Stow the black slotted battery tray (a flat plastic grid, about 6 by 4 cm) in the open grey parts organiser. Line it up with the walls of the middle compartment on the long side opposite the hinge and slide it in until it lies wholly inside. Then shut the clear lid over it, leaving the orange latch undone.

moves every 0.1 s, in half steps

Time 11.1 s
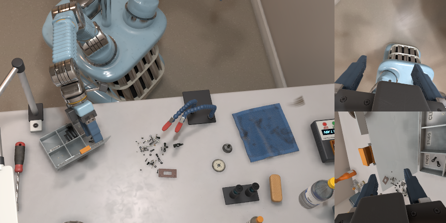C563 R477823387538575446456566560055e447809493 L593830555500600500441500419094e548806612

R503492495501508494500
R498494501
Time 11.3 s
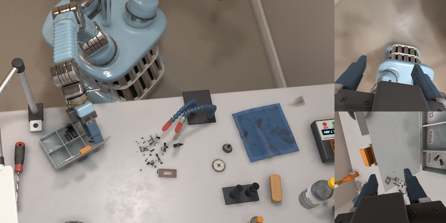C563 R477822387538574445458567561055e447810492 L593830555500600500441500419094e548806612

hold
R501500502
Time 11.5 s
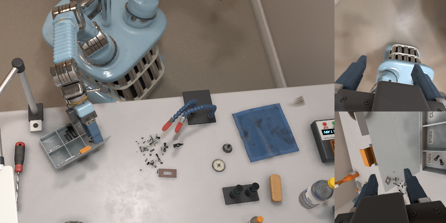C563 R478822387538574445458567561055e447810492 L593830555500600500441500419094e548806612

R507512492
R510524484
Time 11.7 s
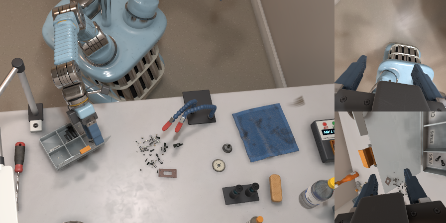C563 R478823386538574445458567561055e447810492 L593830555500600500441500419094e548806612

R512528486
R505520493
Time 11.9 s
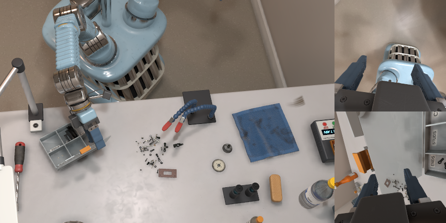C563 R480828384538574445458567561055e448810491 L593830555500600500441500419094e548806612

R495508509
R485496522
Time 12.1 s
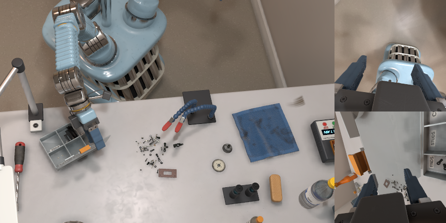C563 R479828385538574445458567561056e447810492 L593830555500600500441500419094e548806612

R478490533
R474490538
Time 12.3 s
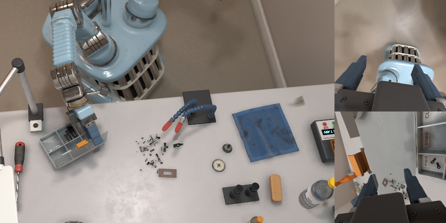C563 R476828388538574445458567561055e445809495 L593830555500600500441500419094e548806612

R470490546
R465492553500500500493
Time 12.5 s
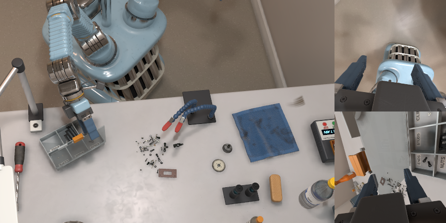C563 R473827393538574445458567561053e442808500 L593830555500600500441500419094e548806612

R463500557
R464512554500500500486
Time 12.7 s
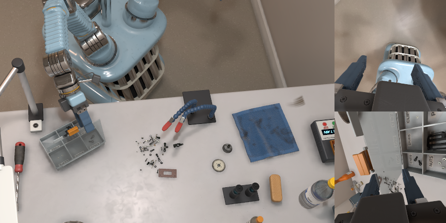C563 R469828399538574445458567561042e438807506 L593830555500600500441500419094e548806612

R465524553
R467532549500500500490
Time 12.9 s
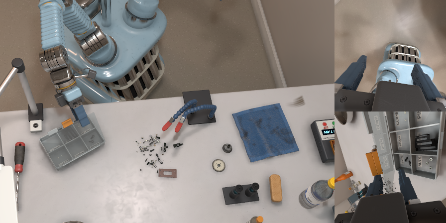C563 R466831404538574444458567561028e434807512 L593830555500600500441500419094e548806612

R471538544
R473546540
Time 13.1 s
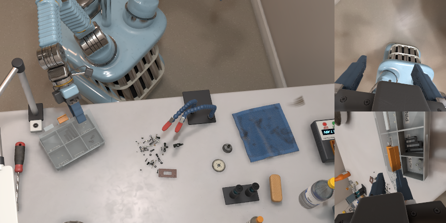C563 R463836408538574444458568560025e430807518 L593830555500600500441500419094e548806612

R476550534
R481548528500500500497
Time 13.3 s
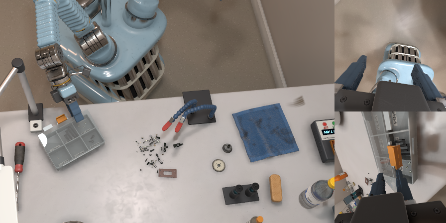C563 R461842412538574444458568561022e428808522 L593830555500600500441500419094e548806612

R485542522503500500500
R488534517504500502500
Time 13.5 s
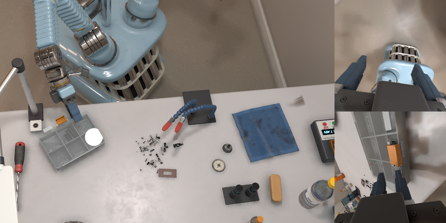C563 R459845413538574445458567561022e426808525 L593830555500600500441500419094e548806612

R490528513504500502500
R493522511502500503504
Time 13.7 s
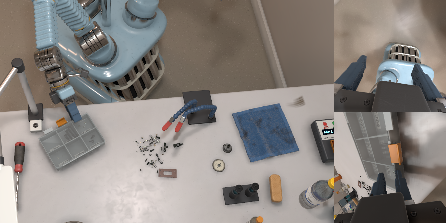C563 R458849414537575446457566562022e426808525 L593830555500600500441500419094e548806612

R496520508502500503500
R497518505
